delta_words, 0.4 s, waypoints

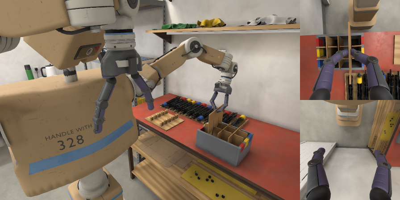R -59 179 344, 0 100 0, 74 0 67, 126, tips 0 -74 146, 0 74 147. L 350 414 819, -29 91 -30, -68 3 73, 0, tips 0 7 145, 0 -8 146. Base. Camera 1447, -1 39 92, 100 4 0

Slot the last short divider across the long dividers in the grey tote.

R right 0 L right 6 down 41 away 4 tipnear 2 tipleft 2 open 1t500483491i500526485 B500500500
